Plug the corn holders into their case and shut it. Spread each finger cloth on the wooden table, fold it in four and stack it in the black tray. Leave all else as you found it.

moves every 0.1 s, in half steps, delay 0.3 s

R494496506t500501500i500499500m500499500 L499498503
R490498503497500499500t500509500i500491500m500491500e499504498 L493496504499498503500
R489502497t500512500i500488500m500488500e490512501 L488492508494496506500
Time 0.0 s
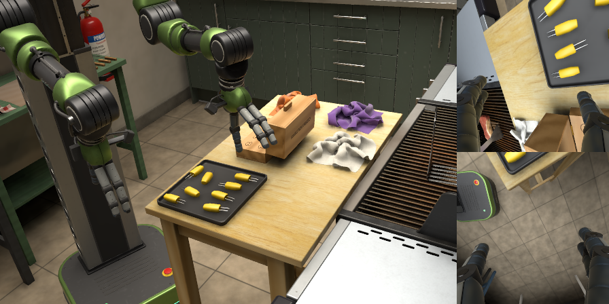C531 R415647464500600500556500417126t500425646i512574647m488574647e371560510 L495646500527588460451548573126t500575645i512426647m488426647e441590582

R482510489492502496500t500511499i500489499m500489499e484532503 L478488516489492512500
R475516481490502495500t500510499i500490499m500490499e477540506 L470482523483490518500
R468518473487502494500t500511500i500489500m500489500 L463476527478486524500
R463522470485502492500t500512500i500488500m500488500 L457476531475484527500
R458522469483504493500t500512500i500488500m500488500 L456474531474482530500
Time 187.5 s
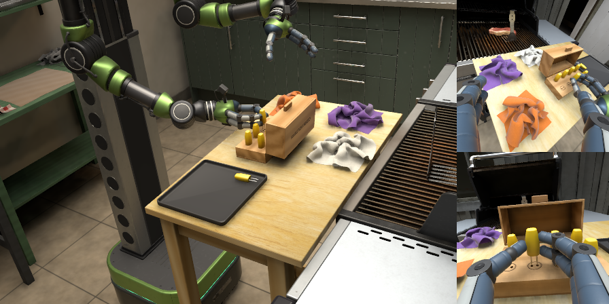C531 R502657555584501445445499416015t500484644i512516646m488515646e377610594 L531631604526550417407488464126t500575645i512426647m488426647e451610683

R498502501
R498504501
R498504501
R498506501
R498508501t500510497
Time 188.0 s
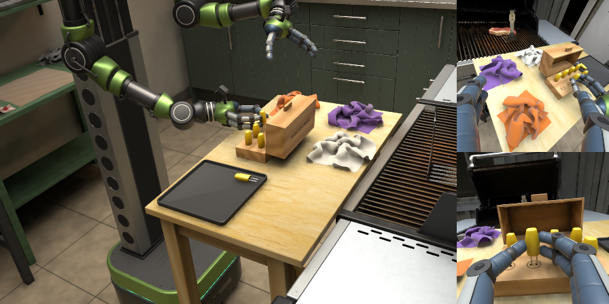C531 R502658555584501445445499416015t500484644i512516646m488515646e378610594 L531631604526550417407488464126t500575645i512426647m488426647e451610683

R498510501
R498510501
R498508501
hold
hold
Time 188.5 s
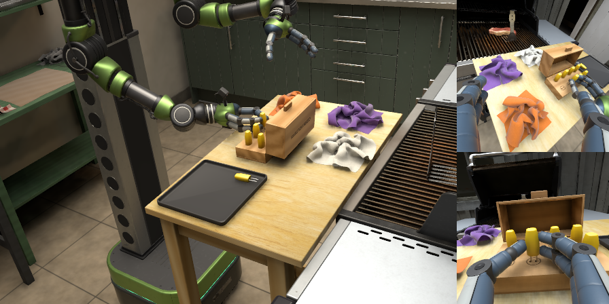C531 R502660555584500445445499416015t500483645i512516646m488515646e379610594 L531631604526550417407488464126t500575645i512426647m488426647e451610683

R498500501
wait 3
Rt500505498i500495498m500495498
Rt500501500i500499500m500499500
Rt500498500i500502500m500502500
Rt500498500i500503500m500503500
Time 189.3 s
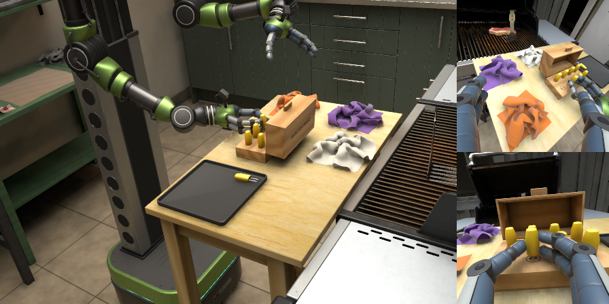C531 R502661555584501445445499416015t500483645i512516646m488515646e380610594 L531631604526550417407488464126t500575645i512426647m488426647e451610683

hold
Ri500501500m500501500
hold
hold
R488498508
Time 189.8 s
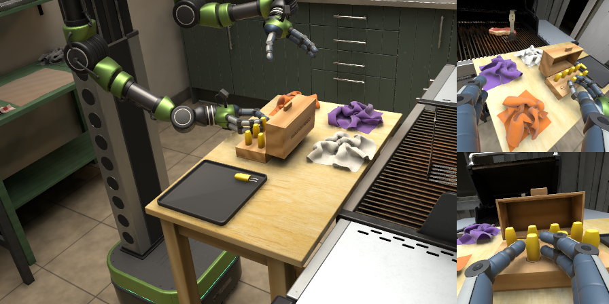C531 R502661555584501445445499416020t500481645i512518646m488518646e380610594 L531631604526550417407488464126t500575645i512426647m488426647e451610683

R480496515
R469492521t500499500m500501500
R463486523498500501500i500501500m500502500
R461482521494496502500t500499500
R462482519490492501500
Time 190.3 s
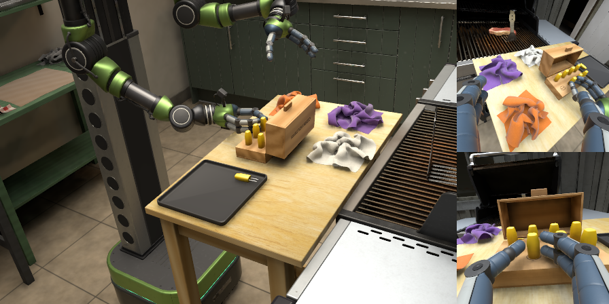C531 R501661556584501445445499416020t500481645i512518646m488518646e378610594 L531631604526550417407488464126t500575645i512426647m488426647e451610683

R473486513490492501500i500501501
Rt500499501
R493496504
hold
hold
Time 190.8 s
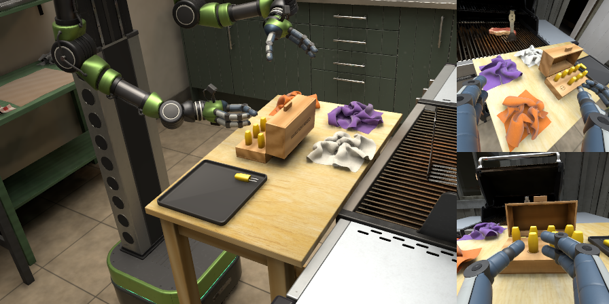C531 R494658560586499448448494415023t500479645i512520647m488520646e370609597 L531631604526550417407488464126t500575645i512426647m488426647e451610683

hold
R491494499488490502500
R485490494475480506500
R482488489467472509500
R481490487464468512500
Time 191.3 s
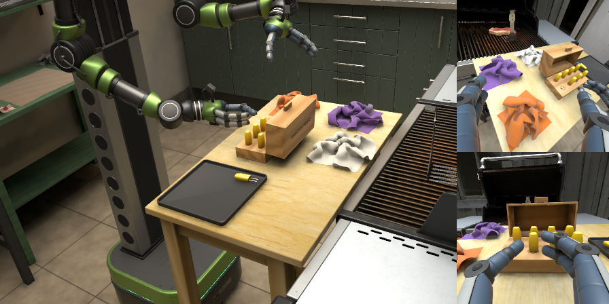C531 R494657560586499449449493414024t500478646i512520647m488520646e369609597 L531631604526550417407488464126t500575645i512426647m488426647e451610683

R480490483464468512500
R481492481462468512500
R482492478462468512500
R484490476462466512500
R484492471465466514500
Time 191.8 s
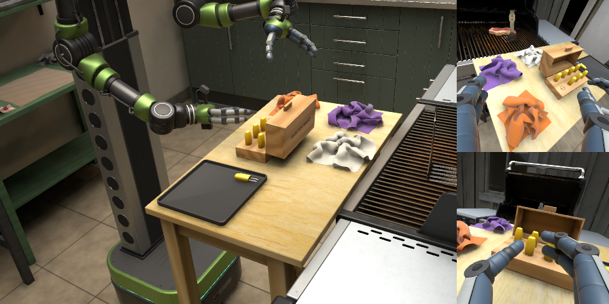C531 R490655558595495469468470410024t500479646i512520647m488520646e370608601 L531631604526550417407488464126t500575645i512426647m488426647e451610683

R486492469465468514500
R486492465465468514500
R486492465465468514500
R488492462465468514500
R489492461465468514500
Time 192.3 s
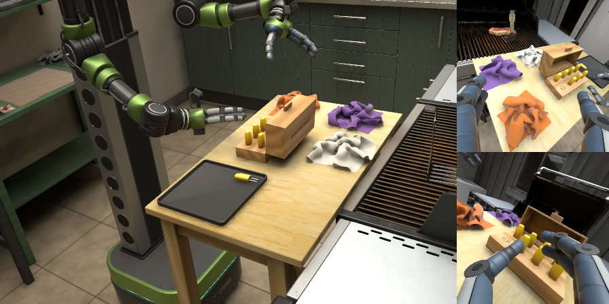C531 R488653553600498493493445417024t500479646i512520647m488520646e376609600 L531631604526550417407488464126t500575645i512426647m488426647e451610683

R491492461463468514500
R493494458463468516500
R493494458465468516500
R494494458465468516500
R494496458465468516500
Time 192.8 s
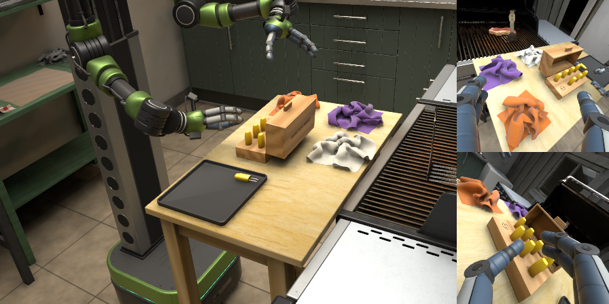C531 R485652546598509516517426435024t500479646i512520647m488520646e383610593 L531631604526550417407488464126t500575645i512426647m488426647e451610683

R496496455464468518500
R496496455464468518500
R498496454464468518500
R498498456466468518500
R500500456466468519500
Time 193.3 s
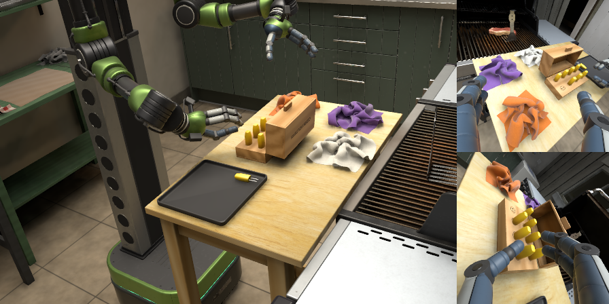C531 R484652537590527533539416463024t500479646i512520647m488520646e391609583 L531631604526550417407488464126t500575645i512426647m488426647e451610683

R500500456464468520500
R500500456464468520500
R501500458464468520500
R501502460464470520500
R503504459465470522500
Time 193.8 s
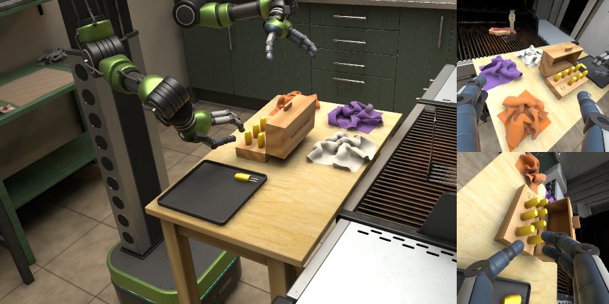C531 R484653527575550544556417498024t500479646i512520647m488520646e400606571 L531631604526550417407488464126t500575645i512426647m488426647e451610683

R504506461465470522500
R504506461465470522500
R505508463465470522500
R505508465465470522500
R506510467466472524500
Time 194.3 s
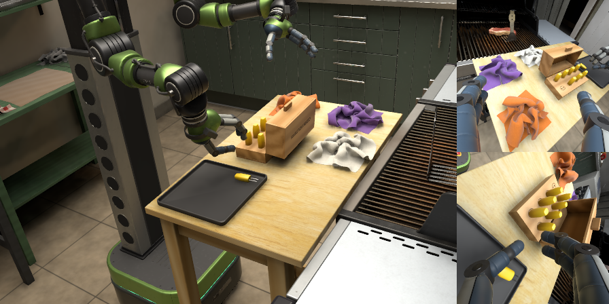C531 R484655519557569544564429528024t500479646i512520647m488520646e406603565 L531631604526550417407488464126t500575645i512426647m488426647e451610683

R506510468464472525500
R507514470464472525500
R508514472464472525500
R509518476464472525500
R508518479464474525500
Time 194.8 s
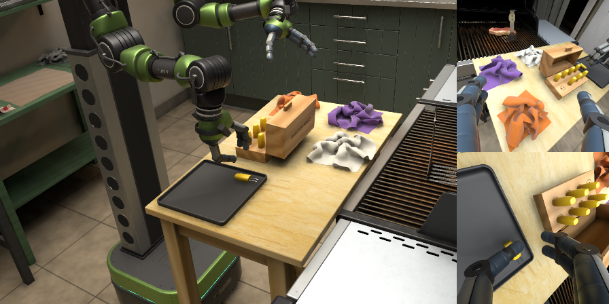C531 R485657511536587535565450557024t500479646i512520647m488520646e414600562 L531631604526550417407488464126t500575645i512426647m488426647e451610683

R509520482464474525500
R508522487466474524500
R510522491468476523500
R508518493473480519500
R505516496478486516500
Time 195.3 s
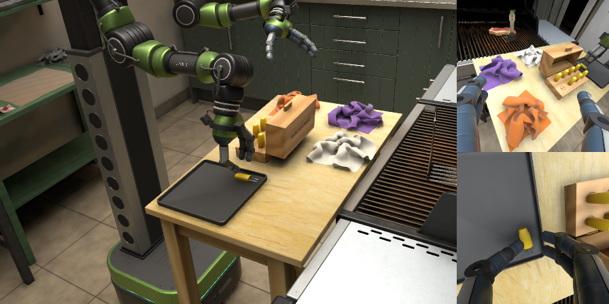C531 R487662505514598516558479579024t500479646i512520647m488520646e420598563 L531631604526550417407488464126t500575645i512426647m488426647e450610683

R502510499485490511500
hold
R498500501496498501500
hold
hold
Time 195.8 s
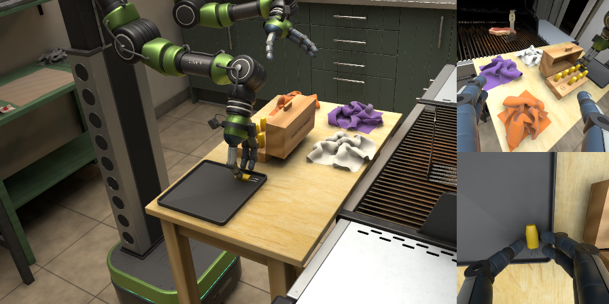C531 R488666504500600501549499587024t500479646i512520647m488520646e424596566 L531631604526550417407488464126t500575645i512426647m488426647e450610683

R498506501
R497514499
R497520499
R497520499
R496516501
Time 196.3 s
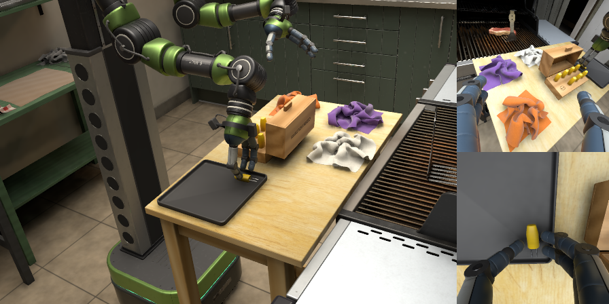C531 R488667504500600500549500587024t500479646i512520647m488520646e425596566 L531631604526550417407488464126t500575645i512426647m488426647e450610683

R496510501
R498506501
R498504501
R498502501
hold
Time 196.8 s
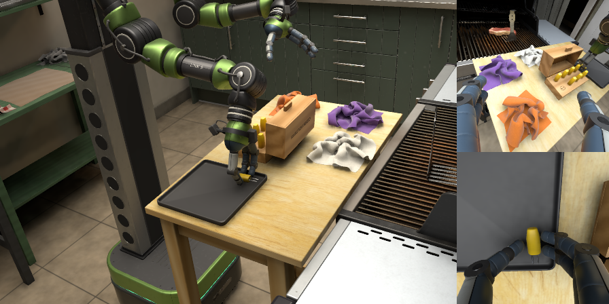C531 R488670503500600500549500587024t500479646i512520647m488520646e425596565 L531631604526550417407488464126t500575645i512426647m488426647e451610683

hold
Rt500506500i500494500m500496501
hold
Rt500506499i500494499m500496500
Rt500501500i500499500
Rt500505498i500496498m500496498
Rt500509497i500493498m500493498
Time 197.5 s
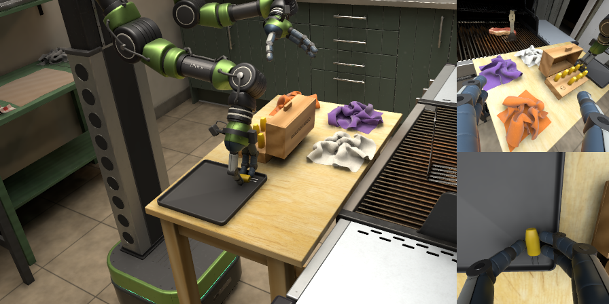C531 R488670503500600500549500587018t500482646i512517647m488518647e425596565 L531631604526550417407488464126t500575645i512426647m488426647e451610683

Rt500512495i500491497m500492497
Ri500491497
Rm500492497
hold
hold
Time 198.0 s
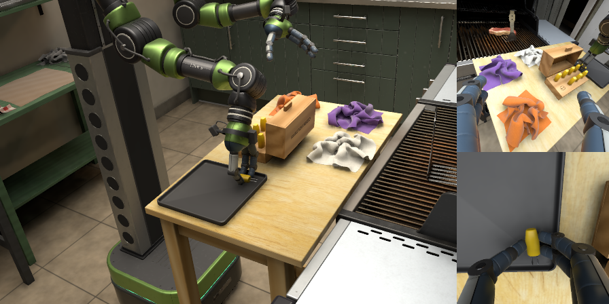C531 R488670503500600500549500587015t500484645i512516647m488516647e425596565 L531631604526550417407488464126t500575645i512426647m488426647e451610683

hold
R498484501
R497468503502502499500
R493458504506506494500
R486458509515510489500
R480460515523516482500
R478464518529518478500
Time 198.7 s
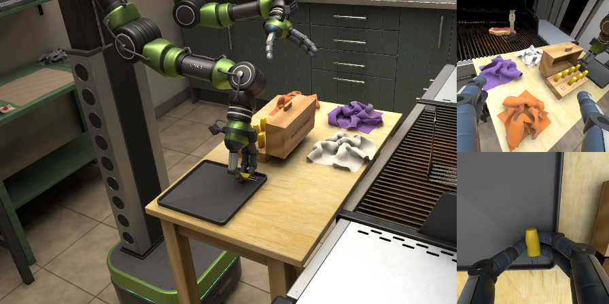C531 R488669503500600500549500587015t500484645i512516647m488516646e425596565 L531631604526550417407488464126t500575645i512426647m488426647e451610683

R484474516522514484500
R490486509514508491500
hold
hold
hold
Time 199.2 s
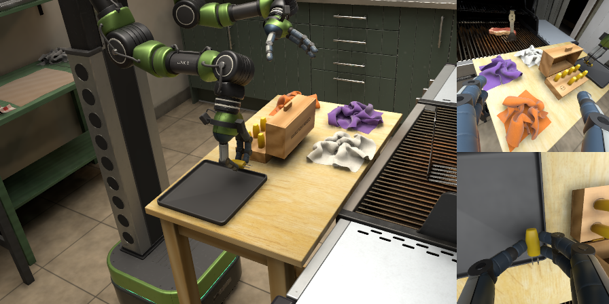C531 R485661506512598514556482581015t500484645i512516647m488516646e419599565 L531631604526550417407488464126t500575645i512426647m488426647e450610683

hold
R491490511512508492500
R486480521522516482500
R483474531530522477500
R485474537534526474500
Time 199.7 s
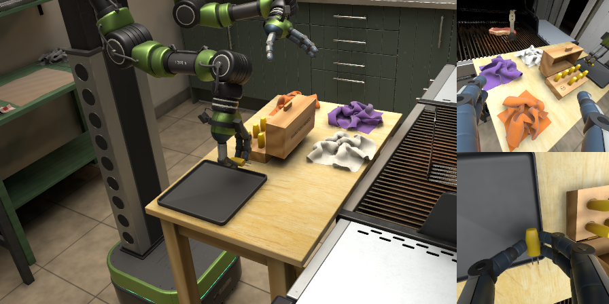C531 R485660507514598516557479579015t500484645i512516647m488516646e419599565 L531631604526550417407488464126t500575645i512426647m488426647e451610683

R486474540536526475500
R489476544536526475500
R492476545536526475500
R492478547536528475500
R495480548536528475500
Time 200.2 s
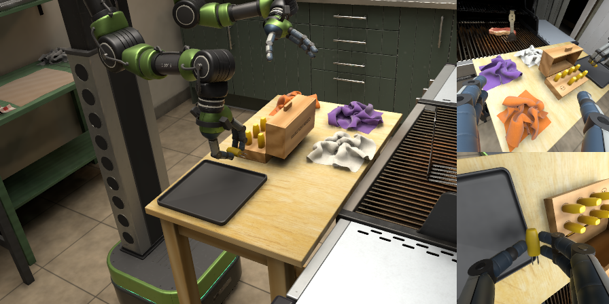C531 R483656513531590531563456564015t500484645i512516647m488516646e413601566 L531631604526550417407488464126t500575645i512426647m488426647e450610683

R495482550537528477500
R498484551537528477500
R499486553537528477500
R503486554537530477500
R503488554536530480500
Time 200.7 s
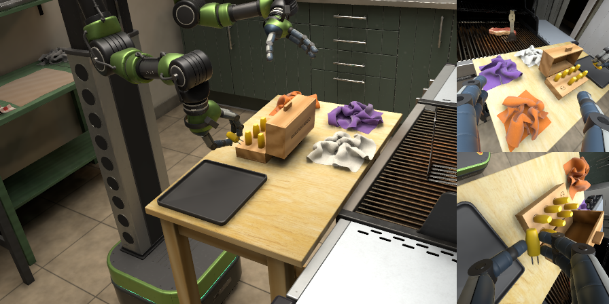C531 R482651524555571544563430533015t500484645i512516647m488516646e404605570 L531631604526550417407488464126t500575645i512426647m488426647e451610683

R505488555536530480500
R505490555536530480500
R507492554536530480500t500509497i500490496
R507494554536530480500
R509494554538532481500
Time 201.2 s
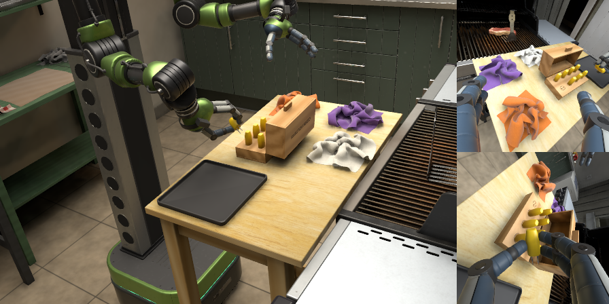C531 R483648534572552546557418504015t500484645i512516647m488516646e398607575 L531631604526550417407488464126t500575645i512426647m488426647e451610683

R511494553538532481500
R512496551536532482500
R514498550536532482500
R514498548537532484500
R514500548537532484500
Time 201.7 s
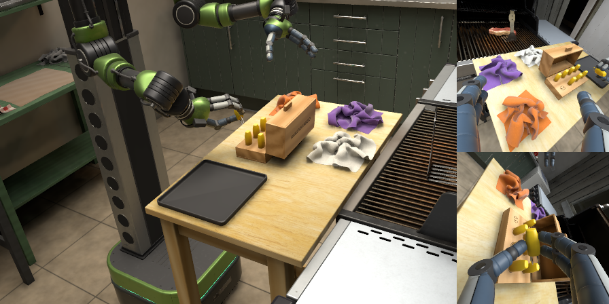C531 R487646546589527537540414467015t500484645i512515646m488516646e388610587 L531631604526550417407488464126t500575645i512426647m488426647e451610683

R516502548537530484500
R517502545537532484500
R518502542537532486500
R519504540537532486500
R519506538536532488500
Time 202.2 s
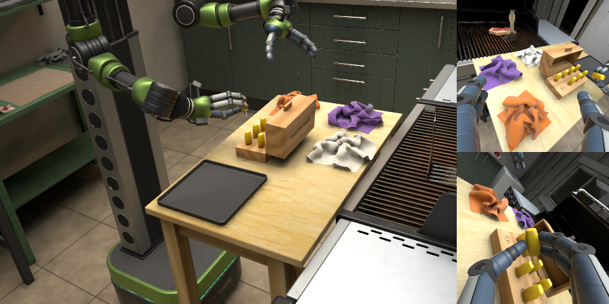C531 R491646555598509520520423439015t500484645i512515646m488516646e381610595 L531631604526550417407488464126t500575645i512426647m488426647e451610683

R520506536536532488500
R521508531538532488500
R522508529538532488500
R523510524538532488500
R523510520537532490500
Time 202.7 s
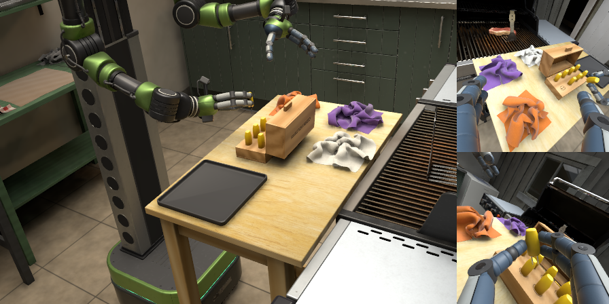C531 R495647562600498500499440420015t500484645i512515646m488516646e375609599 L531631604526550417407488464126t500575645i512426647m488426647e451610683

R524514515539532489500
R525514513539530489500
R525516506539530489500
R526516502537532492500
R524516496537532492500
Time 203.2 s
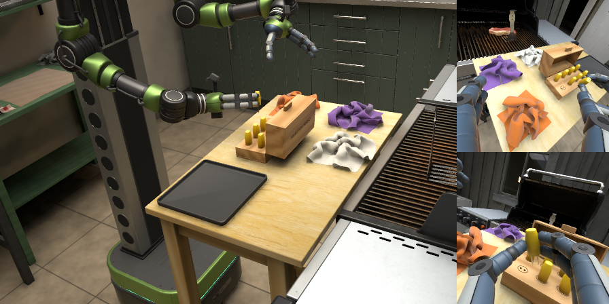C531 R500649566597493475474464410015t500484645i512515646m488516646e372609598 L531631604526550417407488464126t500575645i512426647m488426647e451610683

R523518494535528493500
R520516491530524494500
R516516491524518496500
R508516493516512497500
R503516497
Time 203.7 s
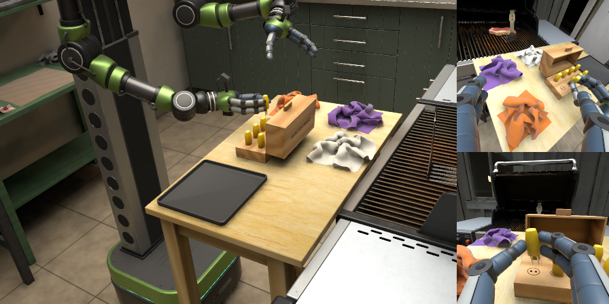C531 R506652565587497451451494413015t500484645i512515646m488516646e377610594 L531631604526550417407488464126t500575645i512426647m488426647e451610683

R497514499
hold
hold
hold
R500500500
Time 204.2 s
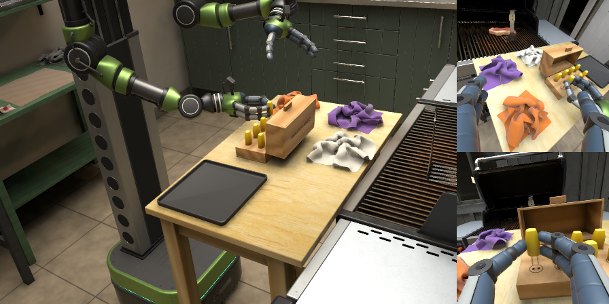C531 R508656564584500445445502416015t500484645i512515646m488516646e380610593 L531631604526550417407488464126t500575645i512426647m488426647e451610683

R500502500
R500504500
hold
R498502501
hold
hold
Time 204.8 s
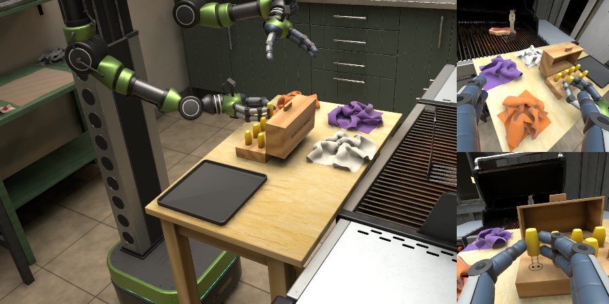C531 R508657564584500445445502416015t500484645i512515646m488516646e380610593 L531631604526550417407488464126t500575645i512426647m488426647e451610683

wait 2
R498500501
hold
R498502501
hold
R498504501
R498504501t500505498i500497499m500496499
R498506501t500500501i500503502m500500501
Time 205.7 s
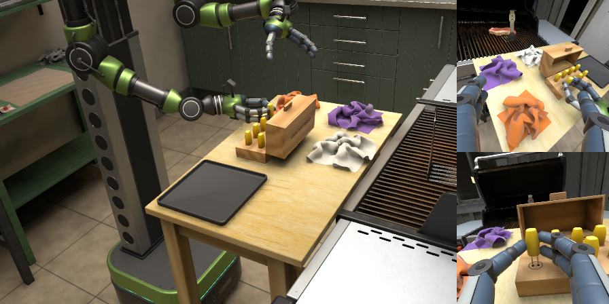C531 R508658564584500445445502416011t500486645i512513646m488515646e381610593 L531631604526550417407488464126t500575645i512426647m488426647e451610683

R500508500t500499501
R500510500
R500510500t500501500i500500501m500498500
R498510501i500499500m500497499
hold
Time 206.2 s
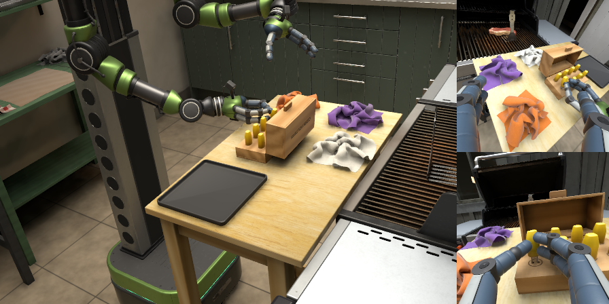C531 R508659564584500445445502416004t500490644i512509645m488513646e382610593 L531631604526550417407488464126t500575645i512426647m488426647e451610683

R500506500m500496499
Rt500502499
hold
Rt500503499i500499500m500498500
hold
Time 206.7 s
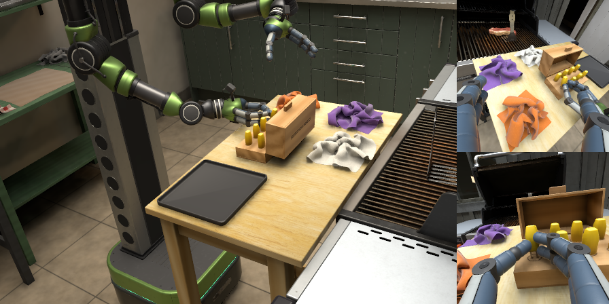C531 R508661564584500445445502416004t500490644i512509645m488512646e383610592 L531631604526550417407488464126t500575645i512426647m488426647e451610683

hold
Rt500501500m500499500
Rt500499500i500501500m500500499
Rt500498500i500502500m500501500
Rt500497500i500504500m500503500
Rt500496500i500505500m500505500
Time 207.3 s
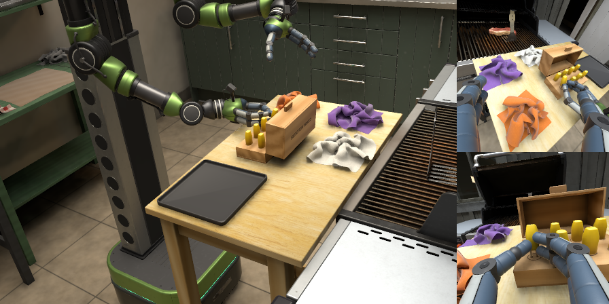C531 R508661564584501445445502416003t500490644i512508645m488512646e383610592 L531631604526550417407488464126t500575645i512426647m488426647e451610683

Rt500492501i500508501m500508501
Rt500492501i500508501m500505501
Rm500504501
hold
Ri500502500
